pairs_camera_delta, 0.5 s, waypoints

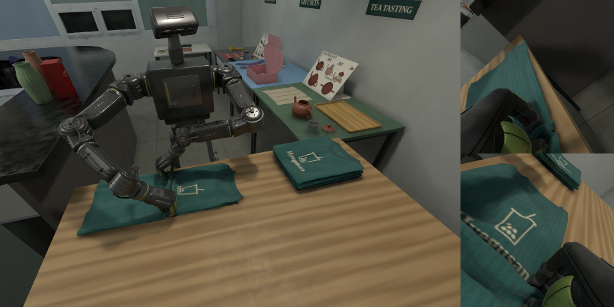R -240 219 809, 3 78 62, 97 -17 17, 5, tips 15 26 124, 21 47 124, 3 45 124, -12 47 121, -28 49 110. L -290 97 963, 3 79 62, 97 -18 18, 4, tips 14 -35 124, 21 -56 124, 6 -53 126, -13 -50 122, -27 -51 109. Base. Camera 1488, -3 -78 -63

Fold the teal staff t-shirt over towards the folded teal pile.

R: position x=+0 y=+5 z=+1 rotation rx=+0.2 ry=-0.1 rz=+0.0 grip=-5 thumb thumb_x=+4 thumb_y=+35 thumb_z=-14 index index_x=-3 index_y=-17 index_z=-9 middle middle_x=+2 middle_y=-7 middle_z=-4 ring ring_x=+0 ring_y=+0 ring_z=+0 little little_x=+0 little_y=+0 little_z=+0 | L: position x=+0 y=+0 z=+6 rotation rx=+0.4 ry=+0.1 rz=-0.1 grip=-4 thumb thumb_x=+5 thumb_y=-33 thumb_z=-16 index index_x=-1 index_y=+13 index_z=-6 middle middle_x=-1 middle_y=+11 middle_z=-5 ring ring_x=+0 ring_y=+0 ring_z=+0 little little_x=+0 little_y=+0 little_z=+0 | base forward=+0 left=+0 turn_left=+0.0
